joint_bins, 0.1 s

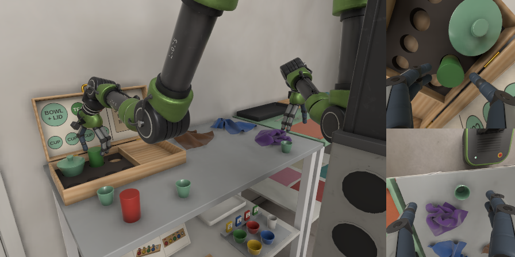R joints 33 -16 131 -32 -90 -130, 299 -431 973, 0 0 -100, 0 100 0, 126, tips 0 -75 146, 12 74 147, -12 74 147. L joints 3 23 77 -19 -65 -151, 671 285 934, 1 0 -100, 87 50 1, 71, tips 0 45 145, 12 -43 146, -12 -43 147. Torso joints 718. Base. Camera -204 505 1290, 75 -58 -32, -62 -79 -1

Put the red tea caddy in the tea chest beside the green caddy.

128 128 128 128 128 128 255 128 128 128 128 128 128 128 128 128 128 122 143 127 118 130 154 128 128 128 128 128 128 128 128 128 128 128 128 128
